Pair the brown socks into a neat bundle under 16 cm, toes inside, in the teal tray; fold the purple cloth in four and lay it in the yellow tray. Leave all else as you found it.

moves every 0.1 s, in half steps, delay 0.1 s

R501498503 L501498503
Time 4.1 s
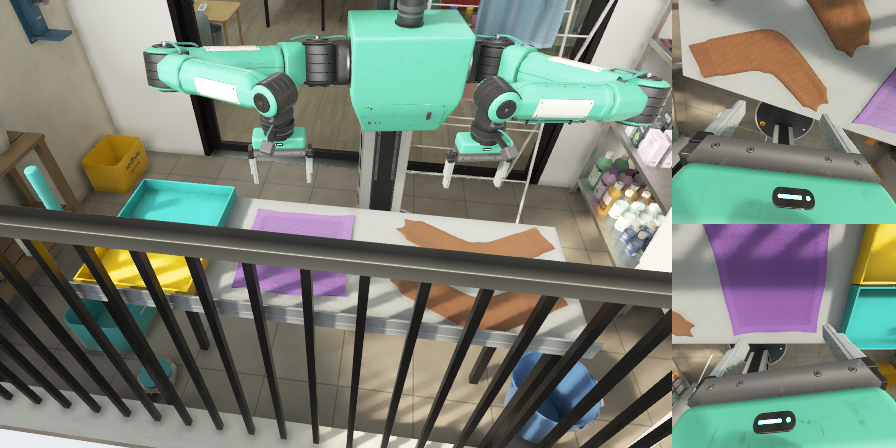C545 R473662447499600501400499495110e401619505 L582661446500600500400500496110e672619470

B500496498
B501484492
L499498502 B502469485
B502455479
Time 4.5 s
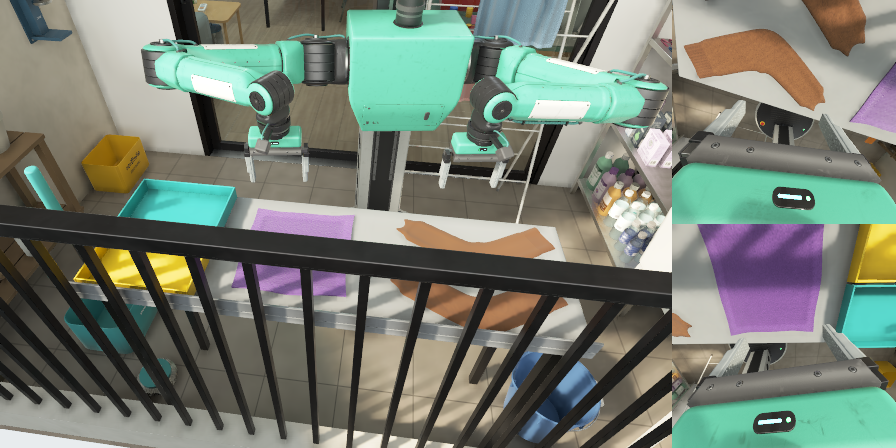C545 R468661448499600501400499497110e398619506 L578661445499600500400499498110e668619469

B502446474
B502442472
B502444472
R508496502 B502449475
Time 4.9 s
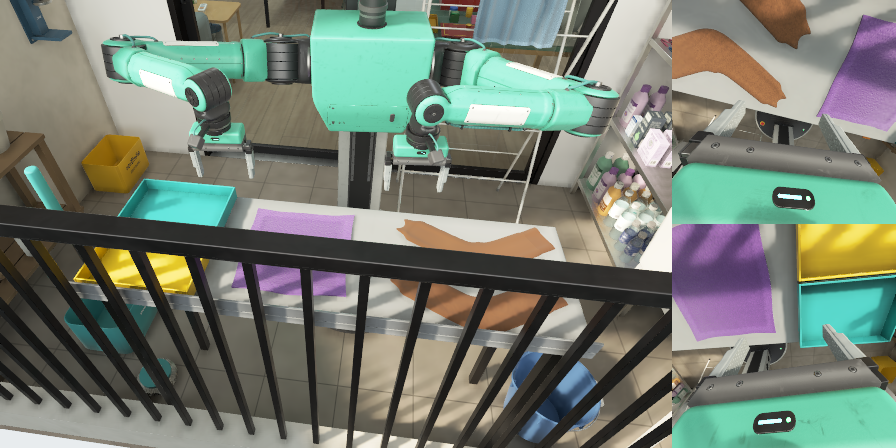C545 R434662453500600501400500504110e373619516 L543661442500600500400500505110e639619459

B502459479
B501472486
B500487493
hold
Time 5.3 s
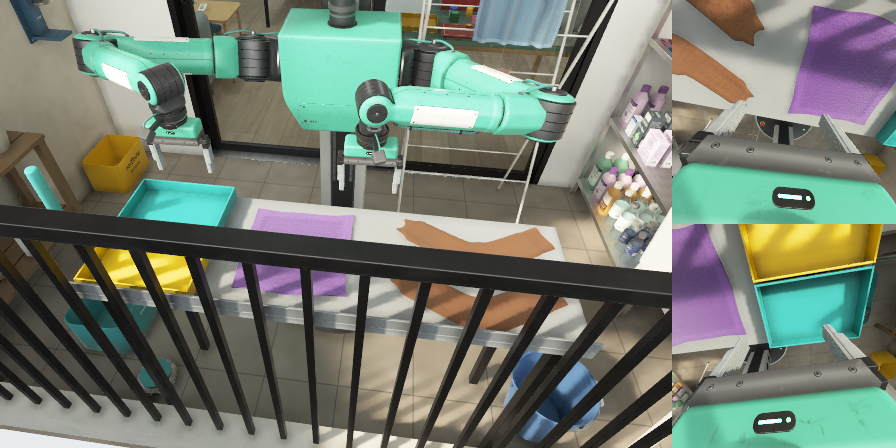C545 R413662459500600501400500510110e352619525 L521661441501600500401501511110e615619453

hold
hold
hold
hold
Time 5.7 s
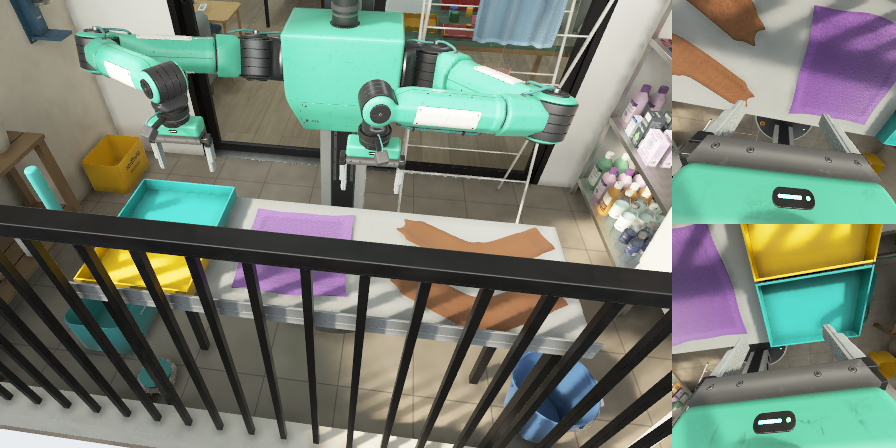C545 R414662459499600501400499510110e352619526 L523661441500600500401500511110e614619453

hold
hold
hold
hold
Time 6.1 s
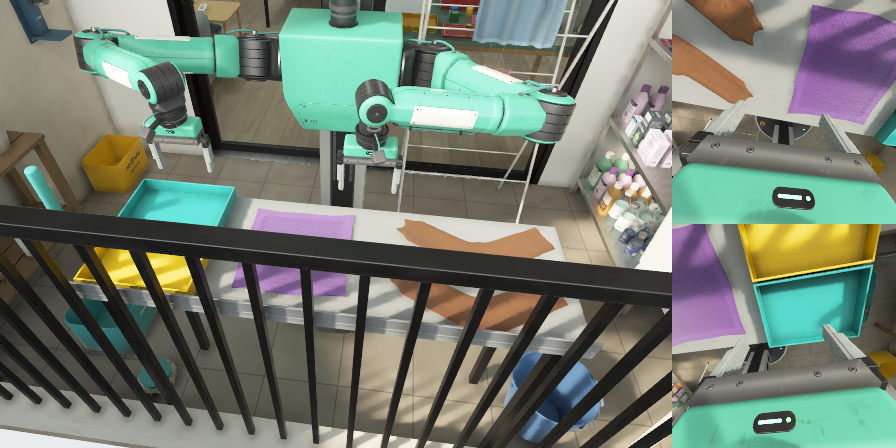C545 R414662459500600501400500510110e351619526 L522661441500600500401500511110e614619452

hold
R527504493500502500460 L527506493500496500460
R557512482500506500460 L557516482499494502460
R585518473500508500460 L585526473499490502460
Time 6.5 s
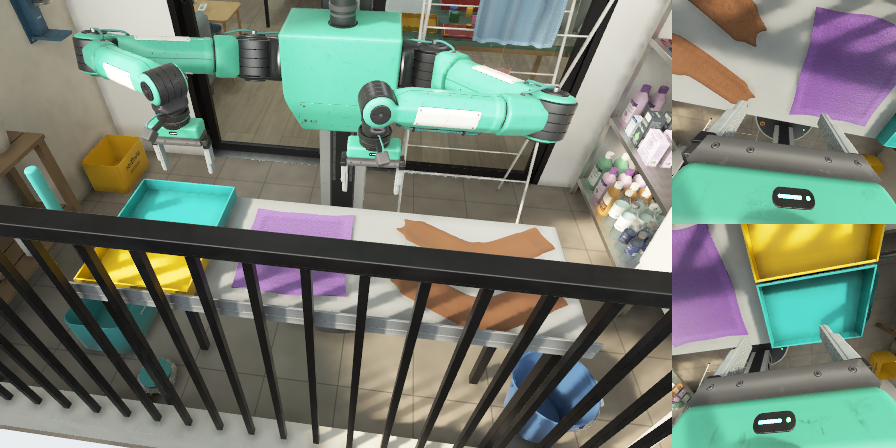C545 R417663458500600501401500511091e352619525 L525662440500600500400500509095e615619453

R599522469499510497460 L599530469501488503460
R601524468499512497476e546482411 L601528468501488503466
R600524467499512497500e553480411 L600530467499488502500
R600522467498510499500e559486409 L601530465499488502500
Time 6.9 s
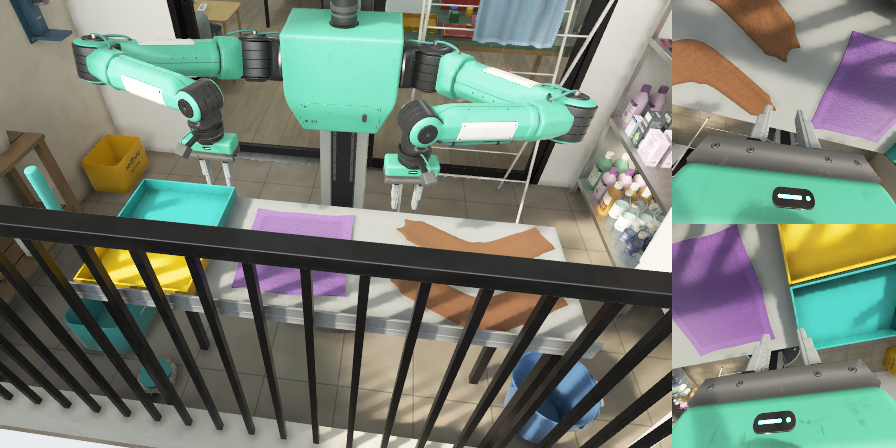C545 R437668451501600501402501519039e360616507 L545669433498600500400498501035e631625462

R600524467497510498500e564494412 L601530465499488502500
R601524465498510496500e568496417 L602530466499488502500
R598524466499512497500e571502421 L601530465499488502500
R598522466499512497500e576502424 L600528467499488502500
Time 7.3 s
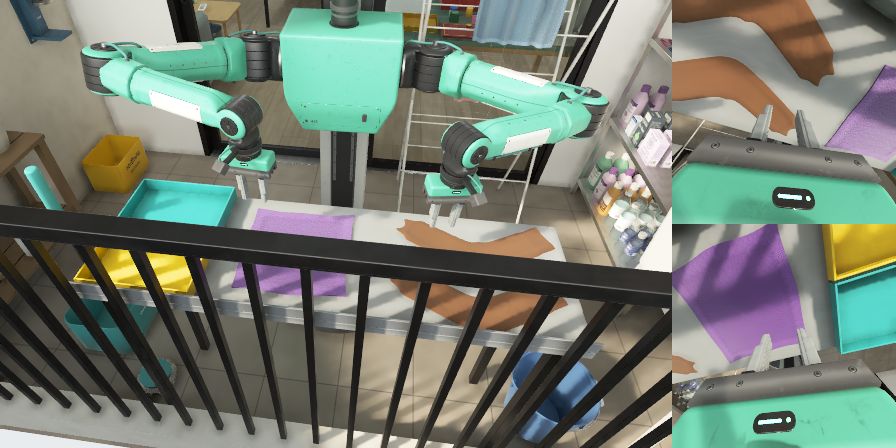C545 R458673443502600500403502526039e373613489 L567676425496600500400496492035e645630475

R600524467499510497500e580504428 L598528466500488500500
R600524467498510496500e584506433 L600530467500488500500
R598524466498510496500 L598530466499488502500
R597524468499510497500 L598528466497488501500
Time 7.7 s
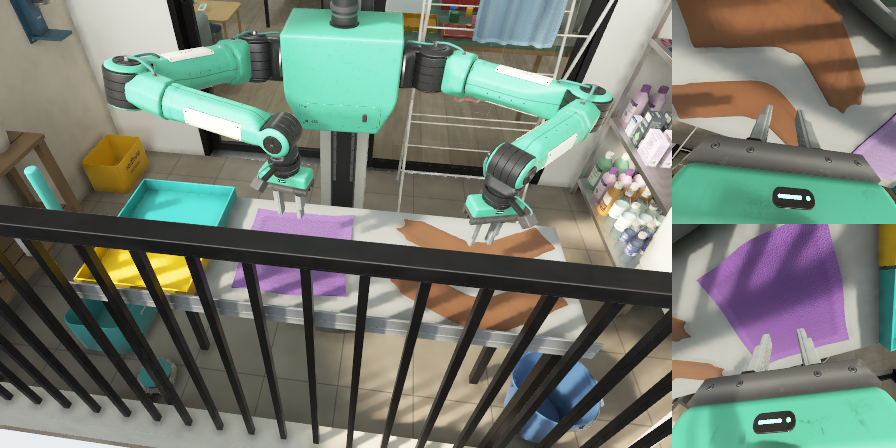C545 R480679435503600499406503534039e390613474 L588682417495600500402495483035e653633485

R597524468498512499500 L598528466497488501500
R596524465497512498500 L598528466499488502500
R596524465498510496500 L600528467499486502500e510502515
R598524466499510497500 L597528468499488502500
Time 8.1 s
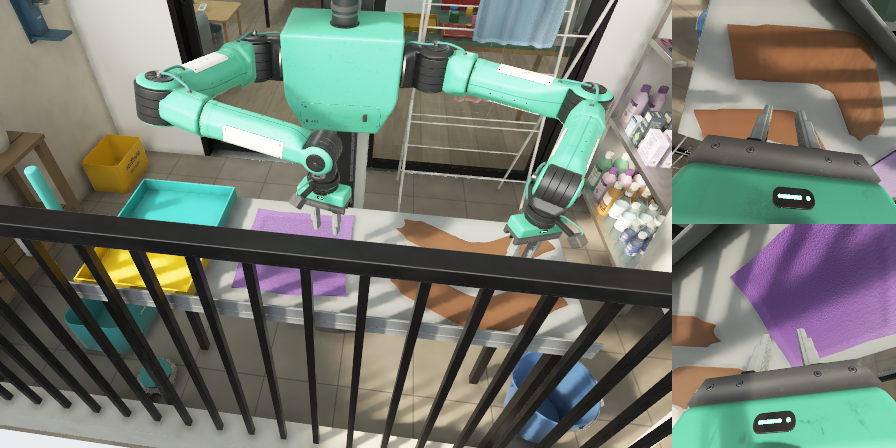C545 R501684428504600498409504542039e410616463 L609689409493600499404493474035e658635492

R595522467499510497500e600516470 L592526468498488499500
R595522467498510496500 L580524472500490500500
R596524465498512496500 L563518479500492500500
R596524465498512496500 L534508489
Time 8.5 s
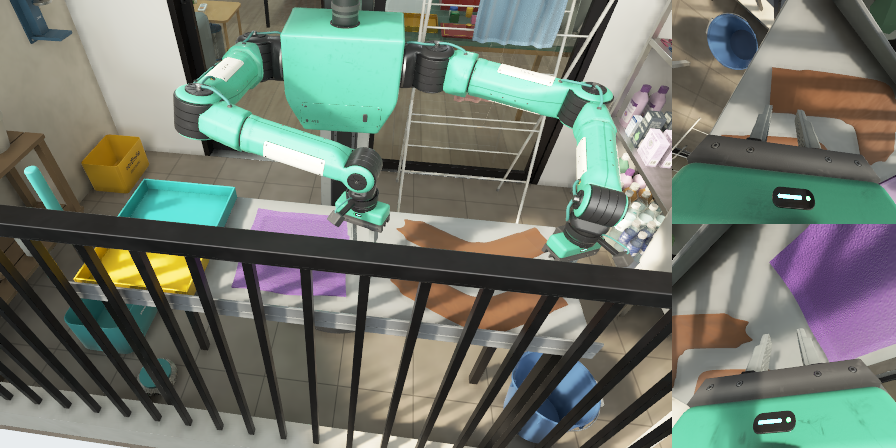C545 R522690420505600497413506548039e430620456 L628695402492600498406492467035e659636494

R595522467497510498500 L511500497498498499500
R582518473498508499500
R563514479498506499500
R533506487
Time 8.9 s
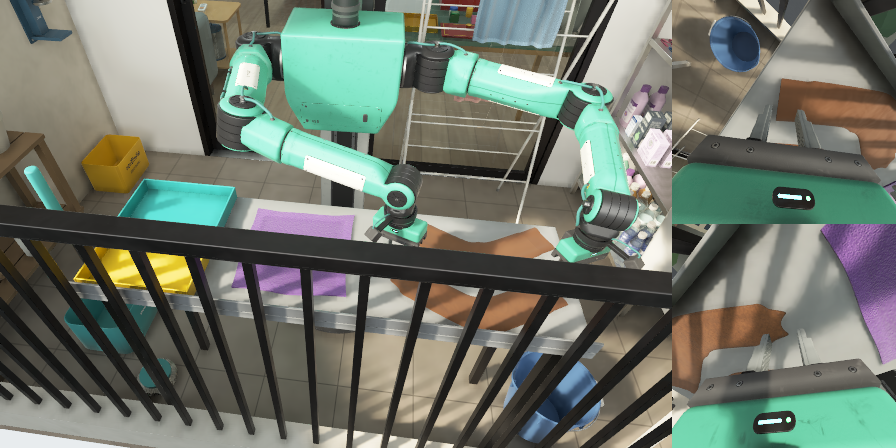C545 R541695413506600497416507554039e452626454 L631696401492600497407492465035e659636494

R509500496498502499500
hold
hold
hold
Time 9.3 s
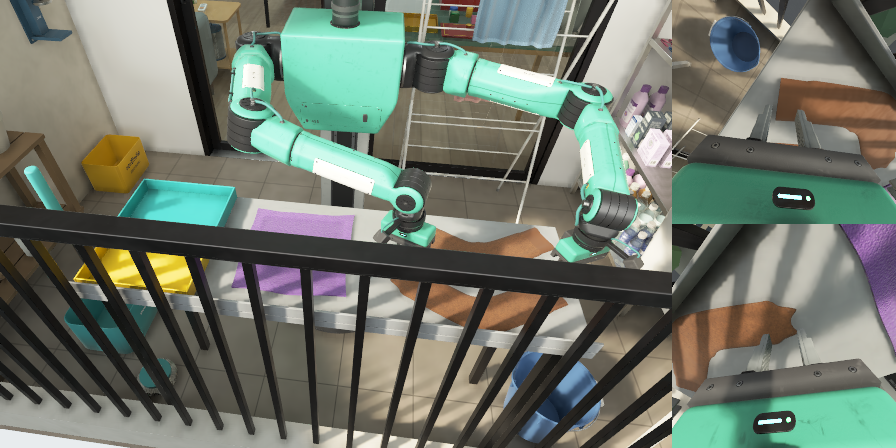C545 R544696412506600496417507556039e457627455 L631696401493600497407492465035e659636494

hold
L498496503
R496496502
hold
L498496503
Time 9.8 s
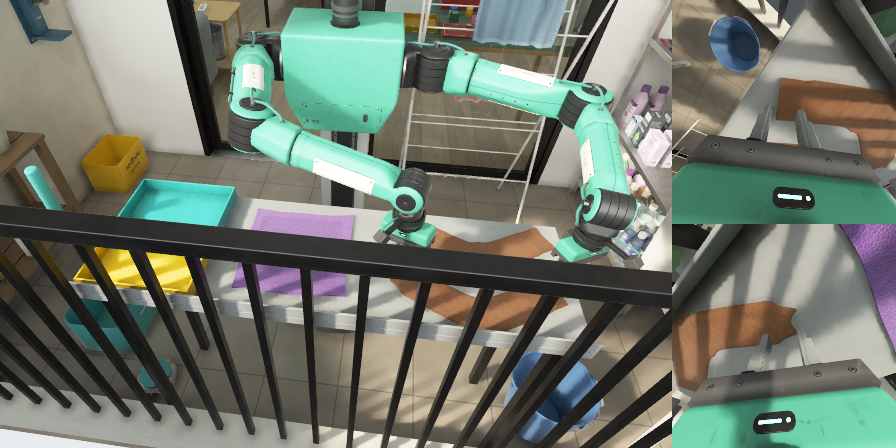C545 R544696412506600496417507555039e457627455 L631696401493600497407492465035e659636494

R498498503
hold
R496506502 L496506502
R494522503499500497500 L493522500
R492536502 L491536499
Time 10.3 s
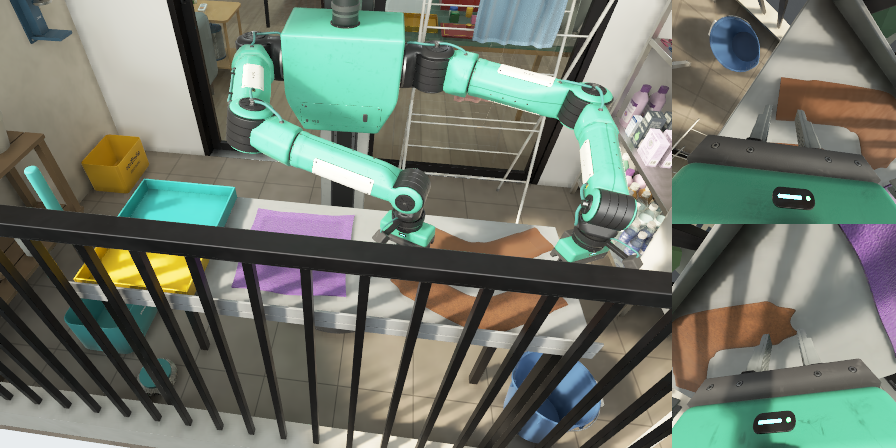C545 R544697412506600496417507555039e457627455 L631697402493600497407492465035e659636494

R493538500 L494536499
R496534502500502500500 L497532501
R498526503 L499526502
R498518503 L498518503
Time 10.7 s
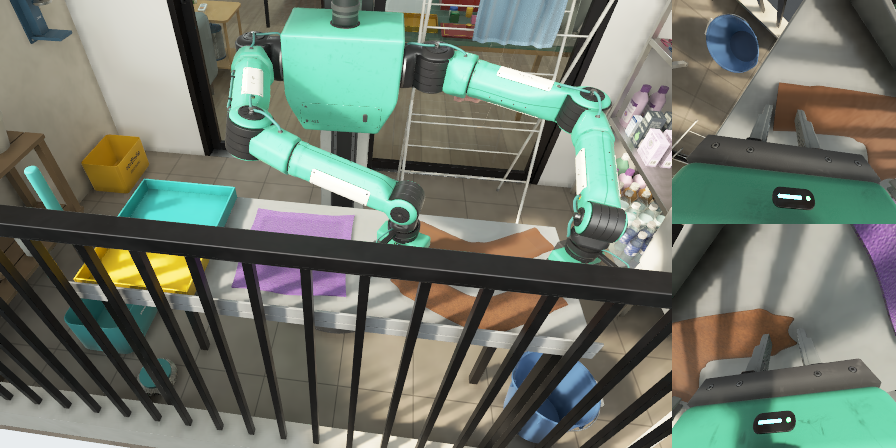C545 R543705412507600496418508556039e456631454 L630705401493600498407492465035e658639493

R499508502
L497498501
hold
L499498502
hold
R499500502 L499502502
R499504502
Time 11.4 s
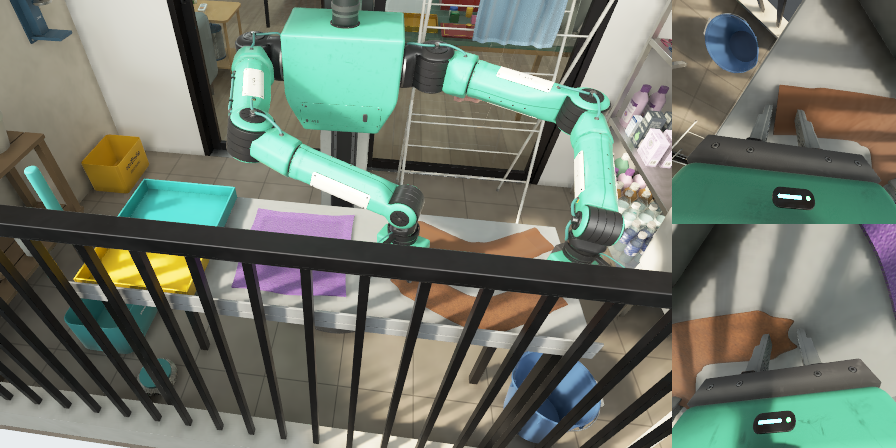C545 R543707412507600496418508556039e456633454 L630707401493600497407492465035e658639493

R499506502
R499504502
hold
hold
R499504502500500500494 L498504503500500500494
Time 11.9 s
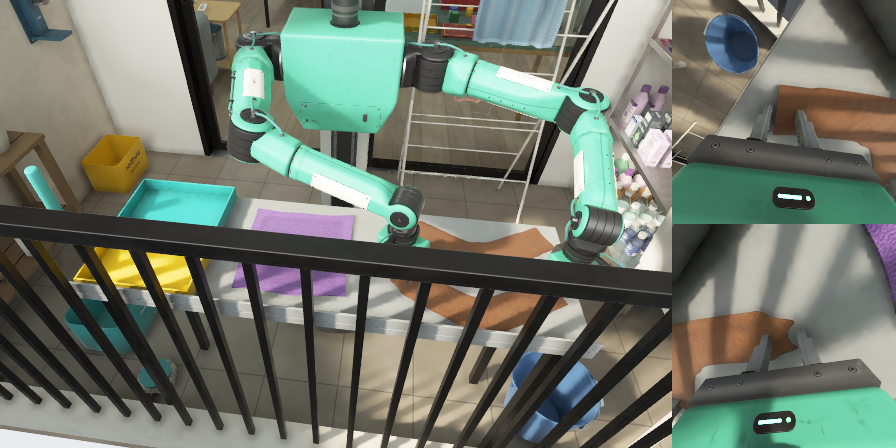C545 R543707412507600496418508556039e457634454 L630707401493600497407492465035e658639492

R500504504 L497504505
R499504502498500499494 L496504502500500500494
L495504501500500500494
R500502500501500498494
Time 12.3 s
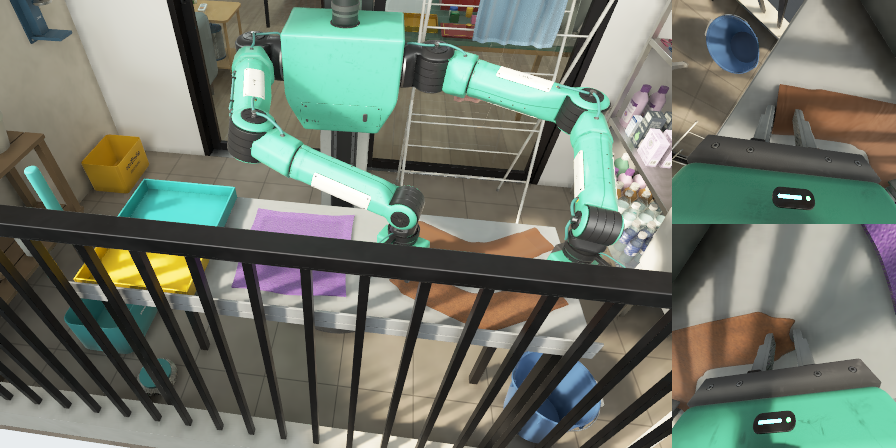C545 R543708413506600495418508556028e457634454 L630707401493600497407493465028e658639493

L497504501499500502494
R499502502498500499494
L499504502500500500494
R499502502500500500494
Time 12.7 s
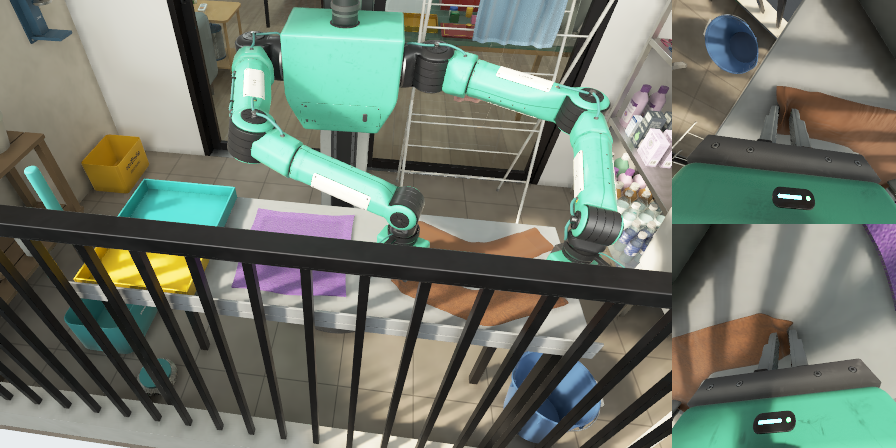C545 R543708412507600495418508556016e457634454 L630707401493600497407492465017e658639493

L499504502500500500496
R497502501500500500497
L501504503500500500497
R498502503500500500497
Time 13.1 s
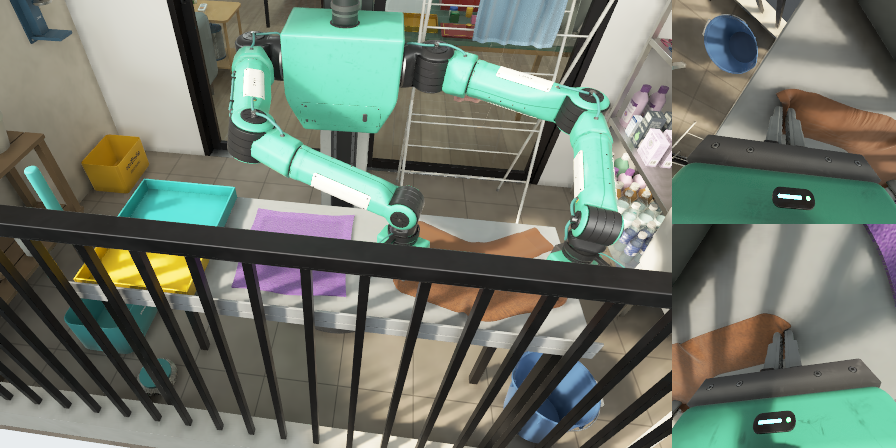C545 R543708412507600495418509556005e457634454 L630707401492600497407492465006e658640493

R499502506502500501500
hold
hold
R502480508500498500500 L498482508501500498504
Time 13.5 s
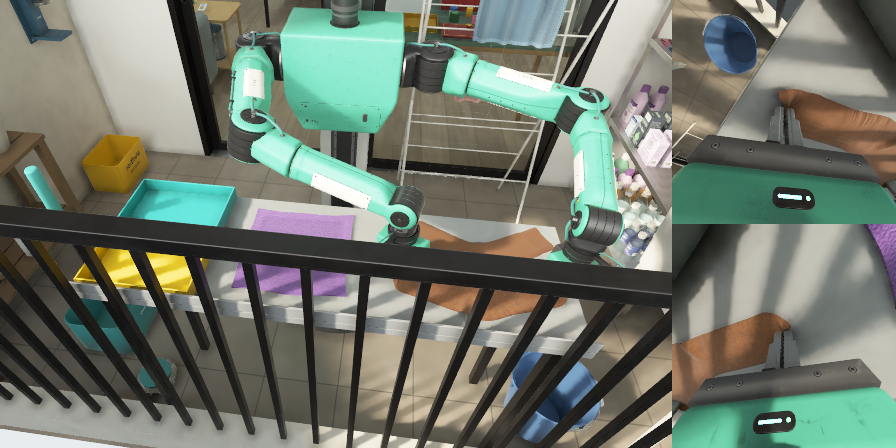C545 R543708413507600496418508556003e457634454 L630707401492600497407491465004e658640493

R505456515500498500504 L497456514
R510426522500498500500 L496426523501502498500
R514410531 L496408535
R519406543 L501406547
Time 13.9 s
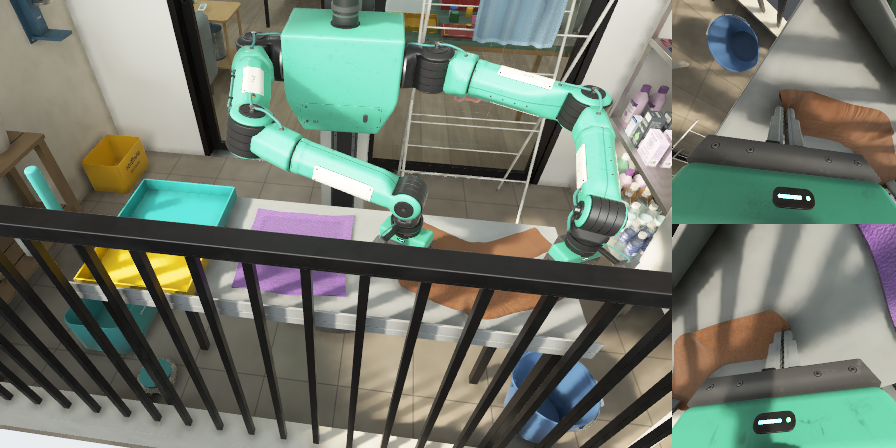C545 R545700415507600496417508555003e456629454 L630699403493600497406493466004e660637495

R525416556 L510414559
R529430570500498500500 L518428573
R529452581 L521450584
R523496585 L516494588
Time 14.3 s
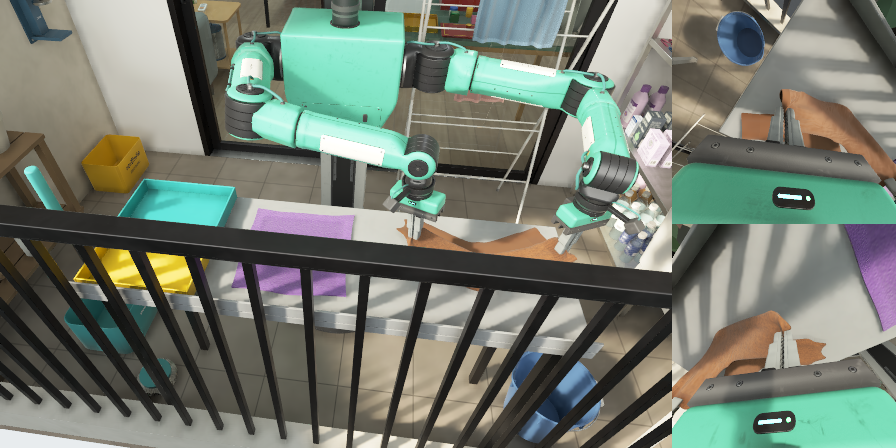C545 R550682426507600496417508555003e457618456 L632681415493600497406493466004e664634506

R513540581502500501500 L510538584
R506568575 L506568577
R502576568 L504576569
R502576561 L502574561
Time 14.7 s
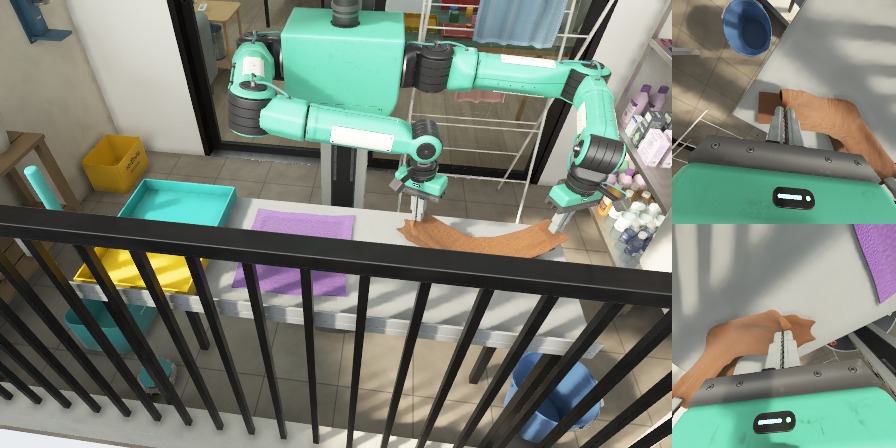C545 R554687443506600496417508555003e459619456 L635687432493600497406493466004e669634522

R502566552 L502566552
R500556539 L502556540
R500544528 L500544528
R500524516 L499522513
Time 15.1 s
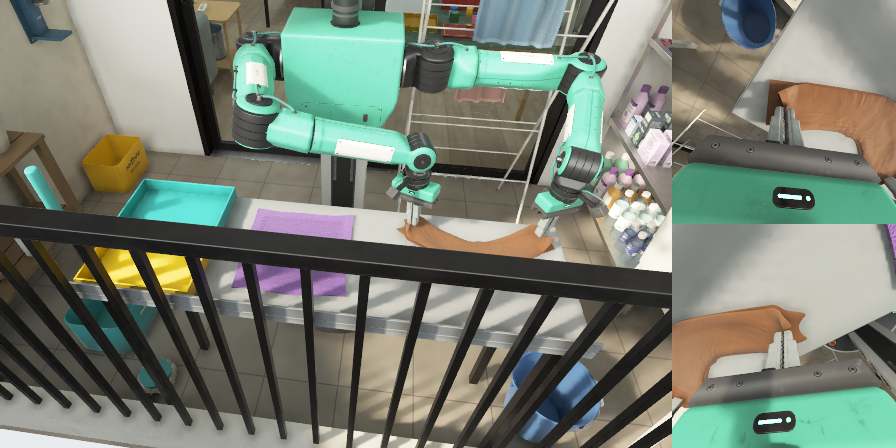C545 R555702453507600496417508555003e460626455 L636701443493600498406493466004e671634532

R499508506 L499506506
Re502494501
hold
hold
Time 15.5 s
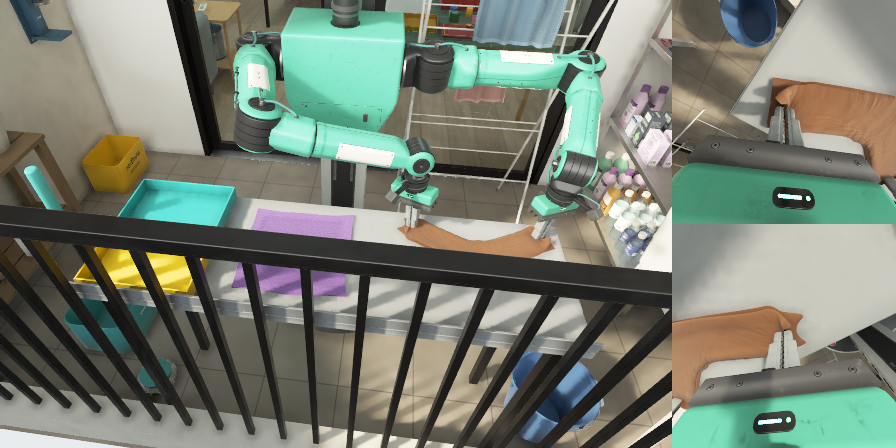C545 R555706455507600496417508555003e461627455 L636705445493600498406493466004e671634533

R498496503500500500535 L502496501498500503540
R495494504 L503494502497502505500
R492490507 L505494503
R488488509 L505496503499500502500
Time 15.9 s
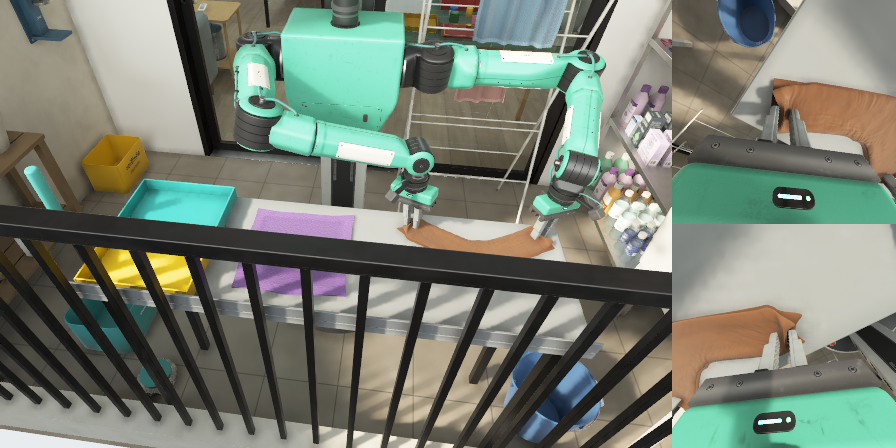C545 R555705455507600496417508555026e461626455 L636704445491600497406490467027e671633534

R484486512 L503502502
R480484514 L503506502
R480472511 L501510503
R482462511 L499510502
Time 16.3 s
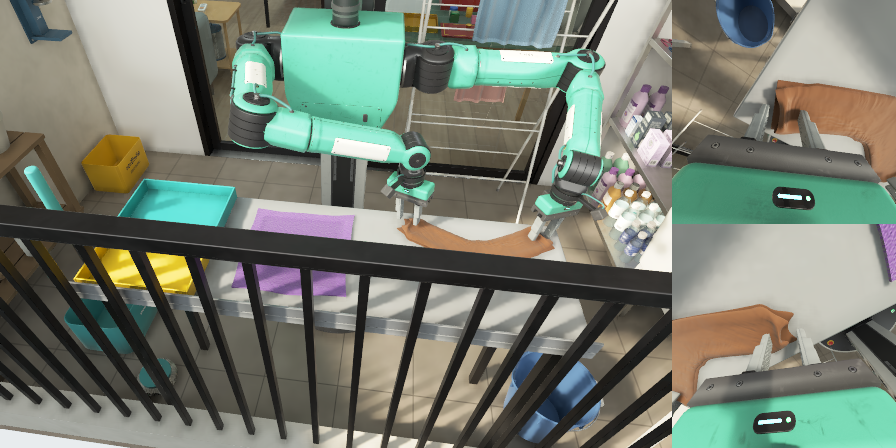C545 R552703457507600496417508555038e458624455 L637705445490599496406489467044e671633535

R491470508 L498506503
L499502502
hold
hold
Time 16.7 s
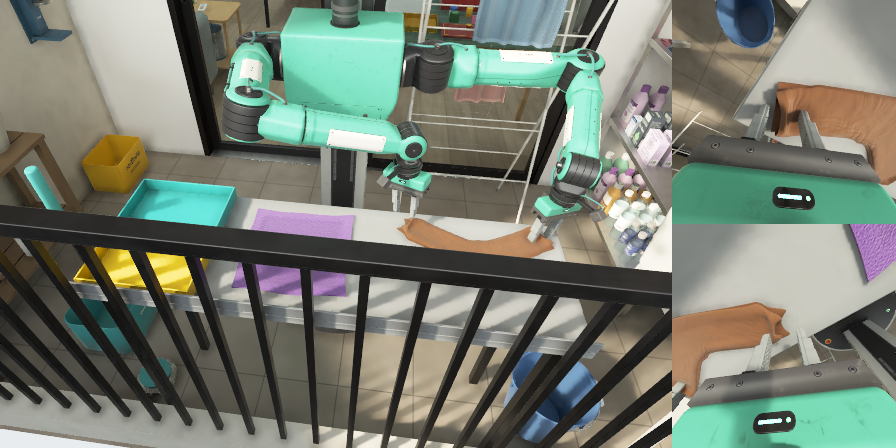C545 R550697459507600496417508555038e456621455 L638706445490599496406490467044e671633535

hold
hold
L498502503500500500494
hold
L499502502500500500494
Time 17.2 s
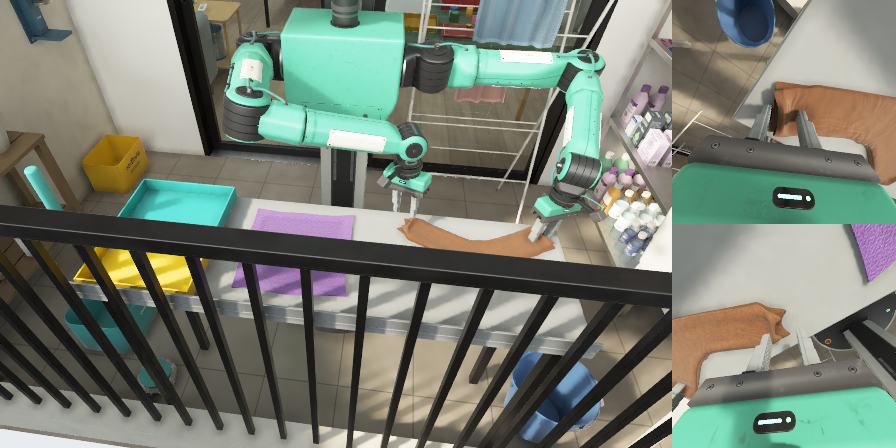C545 R550698459507600496417508555038e456621455 L638706445490599497406490467038e671633535

hold
L499502502500500500494
hold
L498502503500500500494
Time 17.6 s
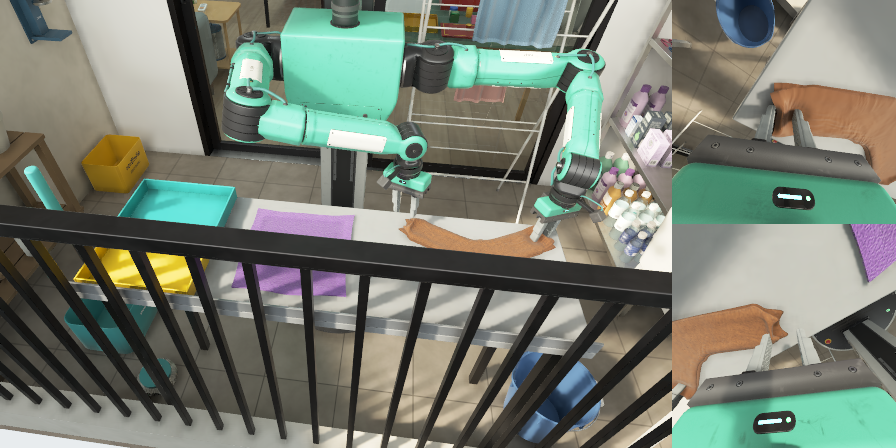C545 R550698459507600496417508555038e456621455 L637707445490599497406490467026e671633535

hold
L501502503500500500494
hold
L501502503501500498495
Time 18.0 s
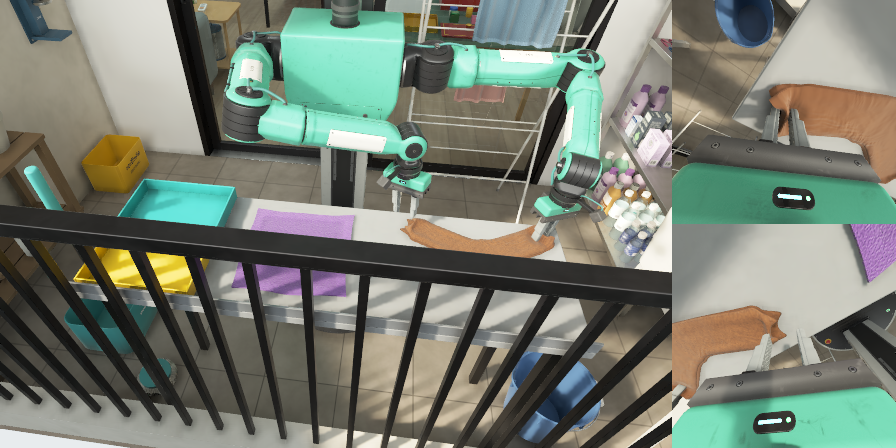C545 R550698459507600496417508555038e456621455 L637706445490599496406489467015e671633535

L500502504
L500502504501500498497
hold
L500502504501500498497
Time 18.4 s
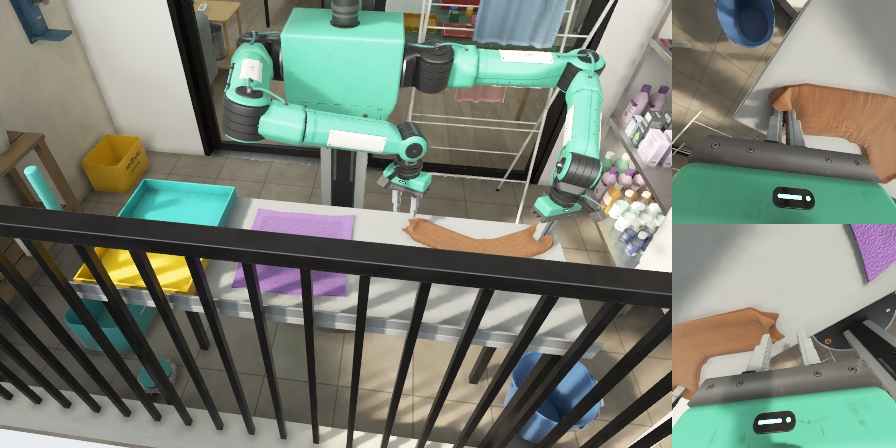C545 R550698459507600496417508555038e456621455 L638706445490599497406490467006e671633535

hold
L498502503500500500500
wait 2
L500502504501500498504
hold
R486490504 L495490501501502498500
R469478505 L487468499502504497500
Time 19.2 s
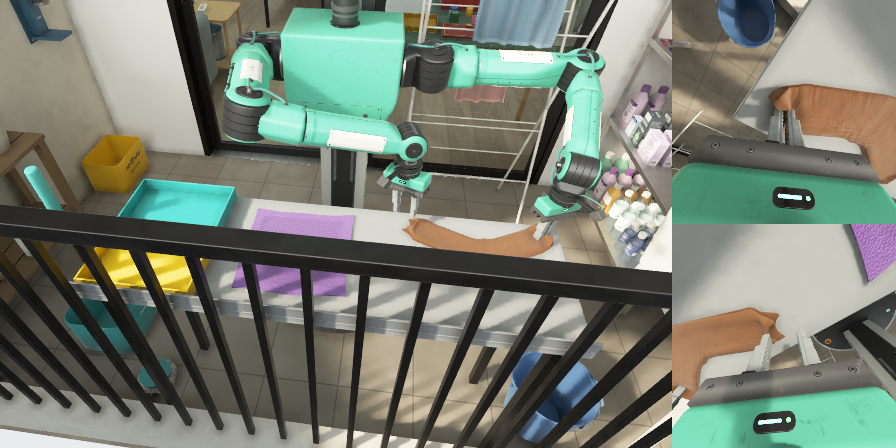C545 R550698459507600496417508555038e456621455 L638706445491599497406490467005e671633535

R448464507 L474440497501508494500
R430454510 L466416494502512492500
R413454510 L458406492503514490500
R405464505 L452408491502516489500
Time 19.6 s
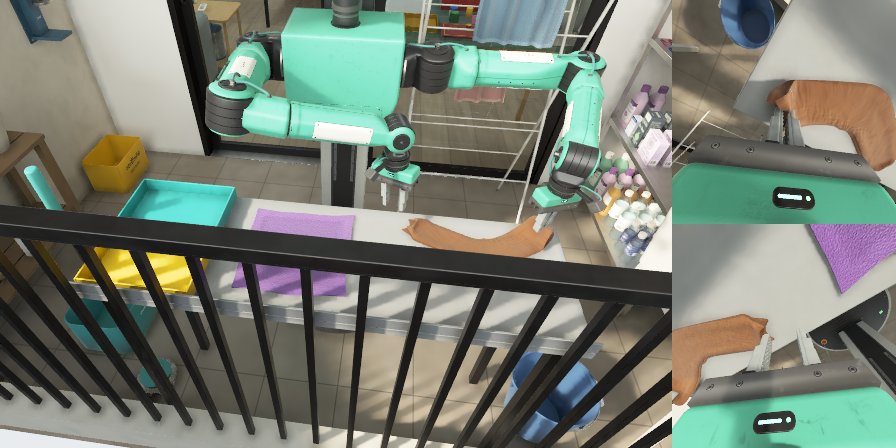C545 R540691460507600496417508555038e445617455 L633695444494600498404494472005e671633533

R401478501 L442414488500520488500
R400488498 L431422484500524488500
R398492497e404490526 L420432482499526490500e483490421
R396492496 L414442481498526492500
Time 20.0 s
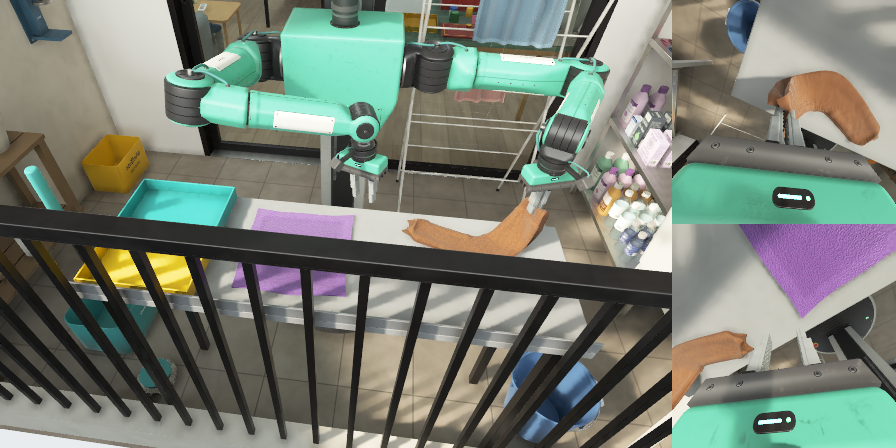C545 R520686460507600496417508555038e424614459 L622677441502600499401502486005e669634521

R396492496 L411446482496528491500
R398494497 L407456486497530489500
R396492496 L403466493498530487500
R396492496 L400480502498530487500
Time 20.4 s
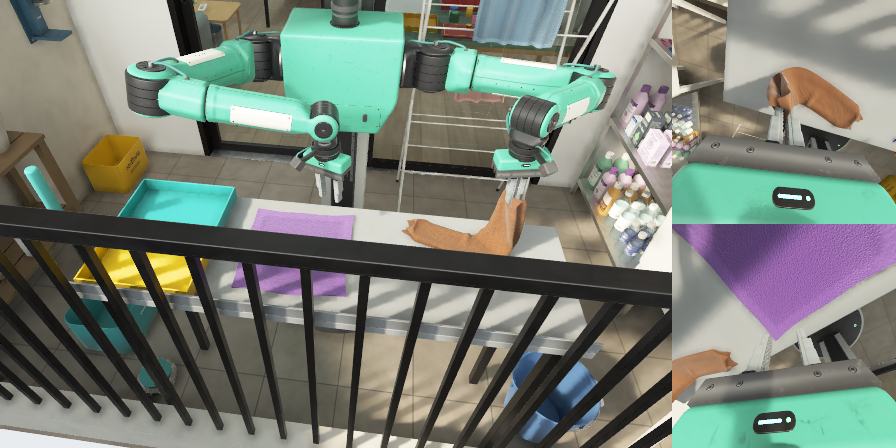C545 R498684458507600496417508555038e403613467 L603666437509599495401509506005e664631504

R398492497e410502561 L400498517496528486500e458486421
R398492497e414502566 L404516530496526486500e456488428
R401492496e418506571 L411530539496524486500e455488430
R401494496499500502500e424512572 L415538544497524485500e450484430
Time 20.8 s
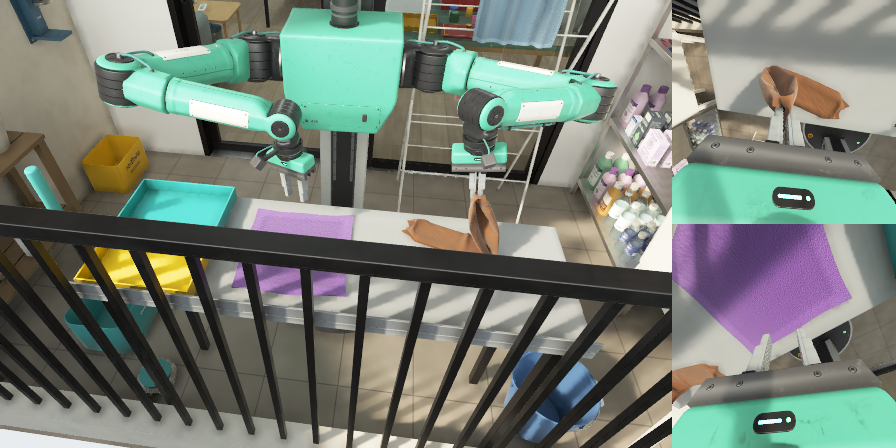C545 R476683457507600496417508555038e383614480 L583666440518598490406520526005e655628487

R411494498e436512567 L420542544497522485500e443468430
R428494498e452510555 L425546542498518487500e433464432
R454496499e471506534 L433550540497514489500e430468437
L442554533497512489500e432484438
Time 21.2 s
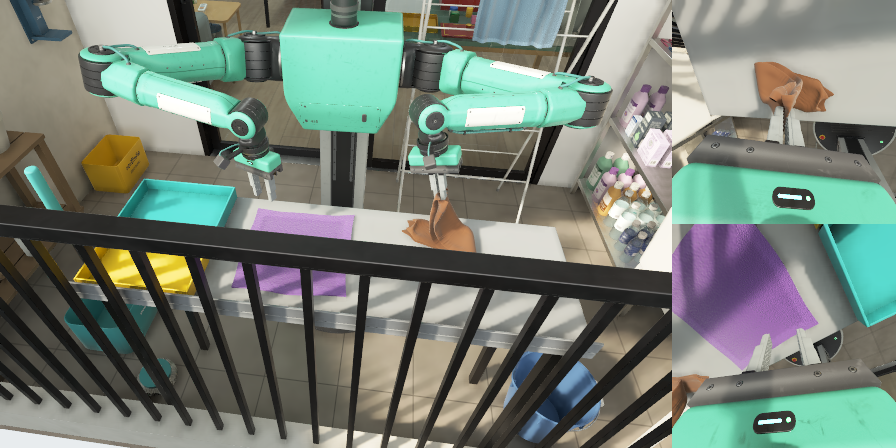C545 R457682456507600496417508555038e369616494 L565675449527595485413531539005e643622473

L451558529499510490500
R502498501500500500500 L458562524498508492500e433516448
L462560522497506494500e434502455
L465558521497504494500e432504458
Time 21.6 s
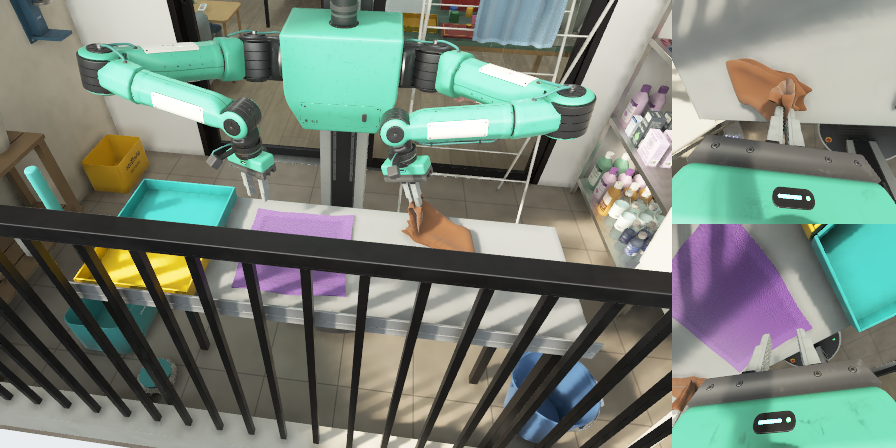C545 R455682456507600496417508555038e367616496 L554688455533592481419538545005e628622460

L468556519497502494500e439518462
L474550517499502495500
L481534512498502496500
hold
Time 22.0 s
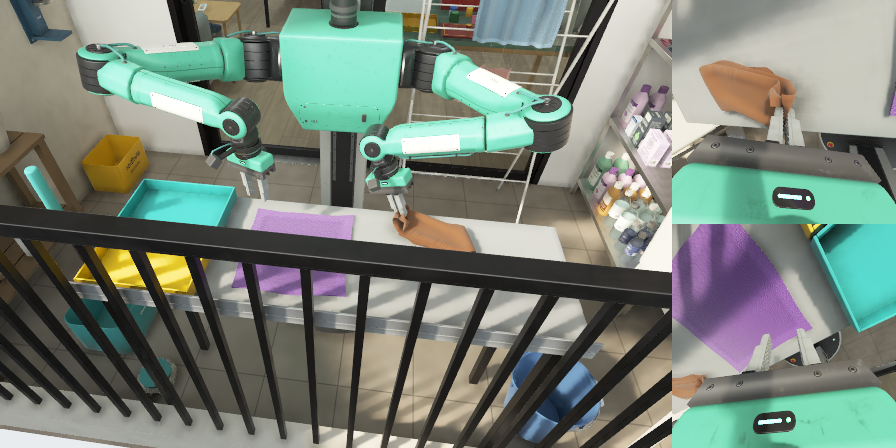C545 R455682456507600496417508555038e367616496 L548700459537590478422543546005e615624452

hold
hold
hold
R502500501 L502500501
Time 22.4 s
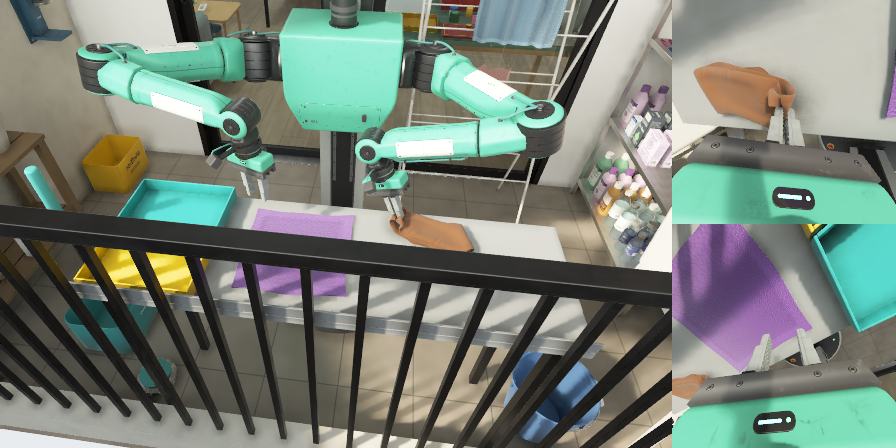C545 R455682456507600496417508555038e367616496 L546702459538590477423544546005e612626451

R503500499
hold
L502498501
hold
hold
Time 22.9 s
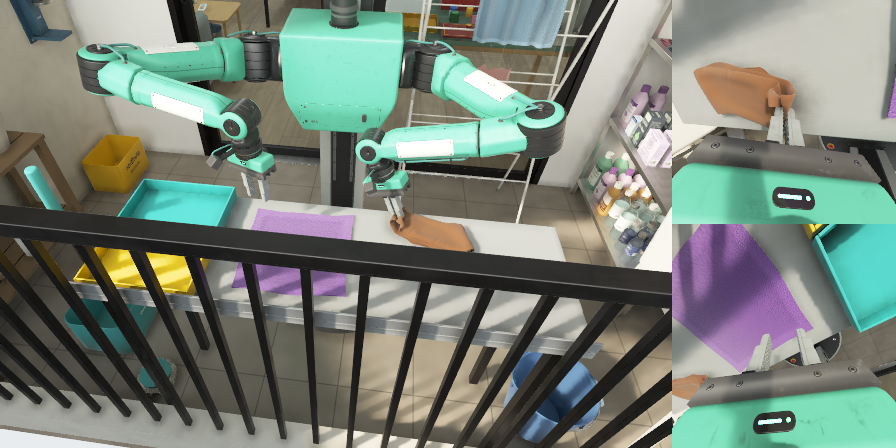C545 R455682456507600496417508555038e367616496 L547702459538590477423544546005e613626451

R501498503500500500532 L498496503500500500530
L494494506
L488492509
L480490514
L470488520502500504500
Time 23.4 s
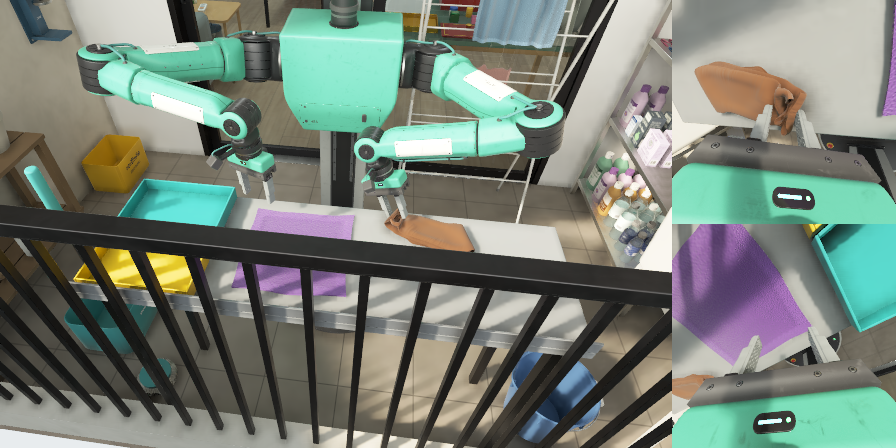C545 R455682456507600496417508555070e367616496 L545701460538590478423544546035e611626450

L464484523505500507500
L464472523510502515500
R506500501 L473460519513500521500
R529500503 L500460504514498524500
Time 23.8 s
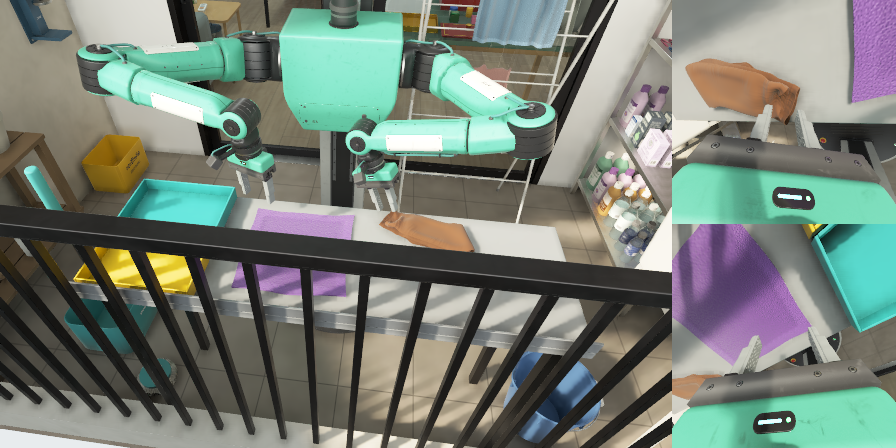C545 R455682456507600496417508555070e367616496 L538697464533593481421538548035e607625449

R556502500 L525466489513498526500
R580506497501498503500 L551466476517500531500
R594508496e576486424 L566462469520502534500
R603508497 L581468468515504530500
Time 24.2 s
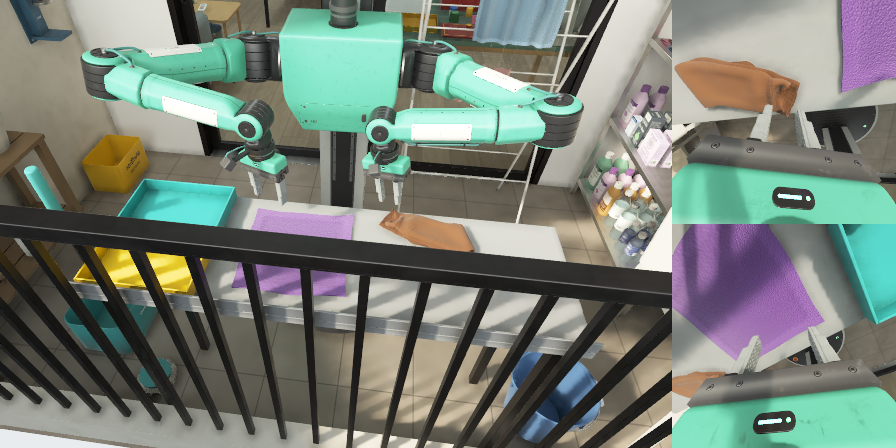C545 R465683455506600497416507554070e375615487 L541689462514599492415516550035e626624459

R603508497499500502500 L589478470509508521500
R600510498501498503500 L592490472504512514500
R599510497 L597496472502514508500
R599508497e597500447 L597500472500514507500e559510594
